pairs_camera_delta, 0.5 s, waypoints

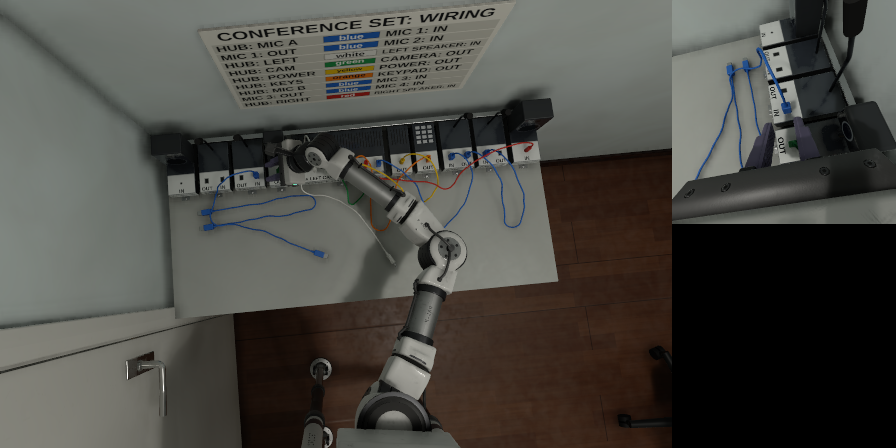R -175 -140 1250, -64 14 75, -10 -99 10, 28. Base. Camera 1319, 0 -13 -99

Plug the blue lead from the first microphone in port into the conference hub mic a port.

position x=+32 y=+46 z=-60 rotation rx=-6.9 ry=+20.3 rz=-0.4 grip=+3 | base forward=+0 left=+0 turn_left=+0.0
